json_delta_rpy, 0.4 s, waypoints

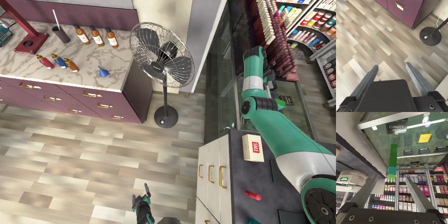R 139 -644 991, -70 -28 -66, 38 -93 0, 80. L 238 200 644, 48 0 -88, 0 -100 0, 80. Base. Camera 243 -39 1523, 29 -26 -92, -67 -74 0

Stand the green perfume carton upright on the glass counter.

{"done": true}
